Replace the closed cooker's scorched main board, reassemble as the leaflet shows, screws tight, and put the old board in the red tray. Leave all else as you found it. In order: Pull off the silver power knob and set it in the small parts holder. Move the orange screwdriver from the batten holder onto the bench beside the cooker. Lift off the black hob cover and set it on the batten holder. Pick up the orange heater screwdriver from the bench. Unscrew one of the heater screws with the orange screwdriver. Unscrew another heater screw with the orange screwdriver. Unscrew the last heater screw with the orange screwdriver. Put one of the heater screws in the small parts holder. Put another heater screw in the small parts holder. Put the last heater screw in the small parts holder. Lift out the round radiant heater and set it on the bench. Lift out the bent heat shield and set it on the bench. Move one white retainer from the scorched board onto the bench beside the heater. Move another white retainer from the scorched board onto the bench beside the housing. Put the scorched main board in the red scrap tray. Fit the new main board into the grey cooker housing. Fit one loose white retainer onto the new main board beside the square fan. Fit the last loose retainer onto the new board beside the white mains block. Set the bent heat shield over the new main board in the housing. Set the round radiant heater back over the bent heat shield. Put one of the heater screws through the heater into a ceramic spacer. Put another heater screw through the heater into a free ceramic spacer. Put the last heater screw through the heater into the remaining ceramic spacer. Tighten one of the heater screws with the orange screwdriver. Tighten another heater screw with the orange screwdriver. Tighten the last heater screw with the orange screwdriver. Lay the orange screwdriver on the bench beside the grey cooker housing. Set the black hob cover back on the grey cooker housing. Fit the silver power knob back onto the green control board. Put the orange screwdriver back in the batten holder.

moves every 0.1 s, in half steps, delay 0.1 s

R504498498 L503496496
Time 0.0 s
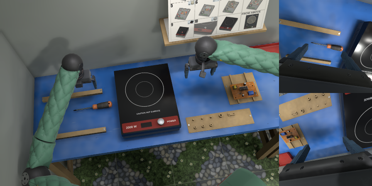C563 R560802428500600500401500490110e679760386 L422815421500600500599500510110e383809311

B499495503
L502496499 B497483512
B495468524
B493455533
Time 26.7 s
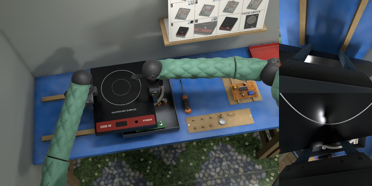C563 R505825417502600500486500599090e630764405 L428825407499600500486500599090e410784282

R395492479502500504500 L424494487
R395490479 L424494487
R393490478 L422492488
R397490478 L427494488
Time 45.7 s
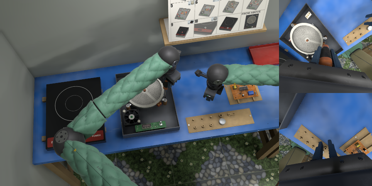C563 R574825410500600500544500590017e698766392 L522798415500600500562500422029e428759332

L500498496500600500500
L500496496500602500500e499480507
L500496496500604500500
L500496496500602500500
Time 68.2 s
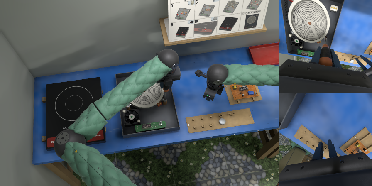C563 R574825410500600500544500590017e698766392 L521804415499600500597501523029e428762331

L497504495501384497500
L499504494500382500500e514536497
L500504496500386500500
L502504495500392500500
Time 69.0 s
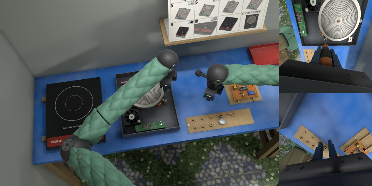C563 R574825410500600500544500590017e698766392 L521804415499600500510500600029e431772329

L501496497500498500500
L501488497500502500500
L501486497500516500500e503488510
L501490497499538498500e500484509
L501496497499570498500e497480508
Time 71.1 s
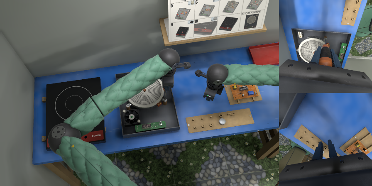C563 R574825410500600500544500590017e698766392 L522802415500600500489500401029e426751333

L499496494502614499500
L498496496500616500500
L498496496500614500500
L498496496500614500500e504486507
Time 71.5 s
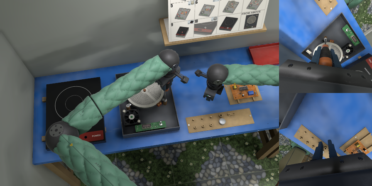C563 R574825410500600500544500590017e698766392 L522803414500600500419500442029e425747333

L498498496500606500500
L498506496500568500500
L499512498
L499508498500486500500
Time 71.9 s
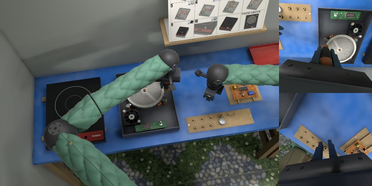C563 R574825410500600500544500590017e698766392 L522803414500600500400500507029e424744333

L501504497500462500500
L501504497500428500500e506516504
L502504499500400500500
L502504499500388500500
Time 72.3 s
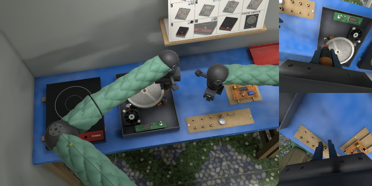C563 R574825410500600500544500590017e698766392 L522804414500600500402500481029e425746333

L502504499500386500500
L502504499500386500500e511526504
L500504500500384500500
L500504500500384500500
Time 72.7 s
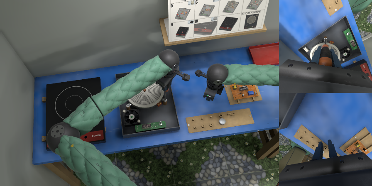C563 R574825410500600500544500590017e698766392 L522804415500600500445500416029e426750333

L500504500500384500500e510526502
L500504500500384500500
L499504498500384500500
L499504498500384500500e510528502
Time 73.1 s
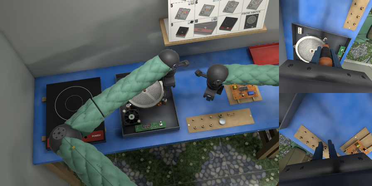C563 R574825410500600500544500590017e698766392 L522804415500600500525500403029e426754332

L497504499500384500500
L497504499499382498500
L496504497500384500500
L498504496502386499500e510530497
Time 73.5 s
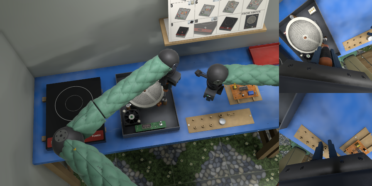C563 R574825410500600500544500590017e698766392 L522804416500600500589500454029e428759332

L497504495502384499500
L497504495501386497500
L498504496499386498500
L498504496499382498500e515534499
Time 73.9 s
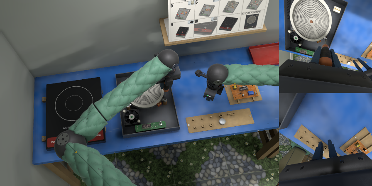C563 R574825410500600500544500590017e698766392 L521804415499600501595500532029e429764331

L500504496500384500500
L499504494502382499500
L501504493502392499500e516536496
L500504496501430497500
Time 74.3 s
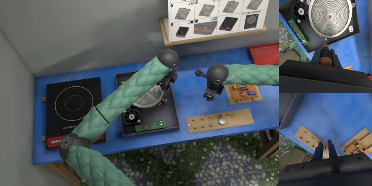C563 R574825410500600500544500590017e698766392 L521804415499600500539500592029e431771330

L501504497499472498500
hold
hold
L501496497e500492504
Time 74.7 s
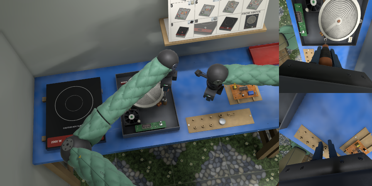C563 R574825410500600500544500590017e698766392 L521804415499600500510500600029e432773329

L501488497501502497500e496476509
L501486497501516497500e492464511
L501490497500538500500e495468512
L499494498500570500500e499474512
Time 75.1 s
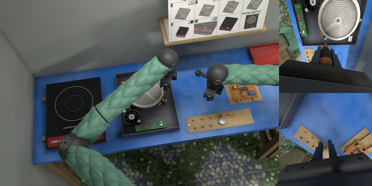C563 R574825410500600500544500590017e698766392 L521803415500600500514500599029e430768330

L500496500500598500500
L500496500500608500500
L502498499500610500500
L500496500500614500500e499474512
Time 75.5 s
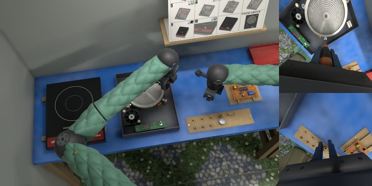C563 R574825410500600500544500590017e698766392 L521802415500600500570500571029e428763331

L502496499500616500500
L502496499500612500500
L504496498500612500500e503480510
L503496496500612500500
